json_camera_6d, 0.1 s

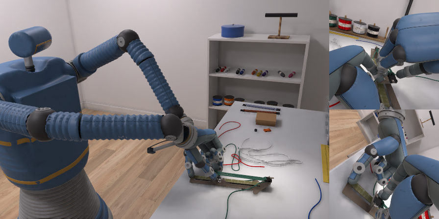R 190 232 1129, 52 82 22, 34 -44 83, 13, tips 26 48 198, 29 103 200, 11 70 119, -18 64 107. L 158 254 1186, -8 91 -41, -97 3 24, 49, tips 29 -27 198, 27 -131 200, 11 -72 102, -19 -69 90. Camera 729, -4 -92 -39
{"right": {"position": [0.190, 0.232, 1.129], "rotation": [-0.783, 0.363, 0.506, 0.337, -0.436, 0.835], "gripper": 0.013, "thumb": [0.026, 0.048, 0.198], "index": [0.029, 0.103, 0.200], "middle": [0.011, 0.070, 0.119], "ring": [-0.018, 0.064, 0.107]}, "left": {"position": [0.158, 0.254, 1.186], "rotation": [-0.233, -0.415, -0.880, -0.970, 0.028, 0.243], "gripper": 0.049, "thumb": [0.029, -0.027, 0.198], "index": [0.027, -0.131, 0.200], "middle": [0.011, -0.072, 0.102], "ring": [-0.019, -0.069, 0.090]}}

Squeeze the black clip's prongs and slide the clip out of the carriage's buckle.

{"right": {"position": [0.179, 0.223, 1.129], "rotation": [-0.817, 0.291, 0.498, 0.358, -0.421, 0.833], "gripper": 0.013, "thumb": [0.026, 0.048, 0.198], "index": [0.028, 0.102, 0.200], "middle": [0.011, 0.070, 0.120], "ring": [-0.018, 0.064, 0.107]}, "left": {"position": [0.153, 0.260, 1.189], "rotation": [-0.233, -0.409, -0.882, -0.968, 0.015, 0.249], "gripper": 0.033, "thumb": [0.027, -0.035, 0.197], "index": [0.028, -0.115, 0.199], "middle": [0.011, -0.072, 0.101], "ring": [-0.019, -0.069, 0.090]}}
